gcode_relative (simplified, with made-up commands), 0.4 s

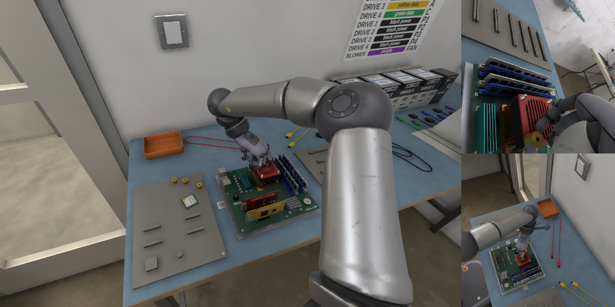R 449 -312 59, 0 0 -100, -85 -52 0, 10, tips 14 23 90, 15 56 92, 6 36 62, -8 34 55. Base. Head -30 42. Camera 123 -43 477, 64 -37 -67, -50 -87 0

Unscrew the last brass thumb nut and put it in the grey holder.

G91 G1 X2.7 Y1.7 Z-0.3 A-0.1 B-0.2 C-50.0 S10.1
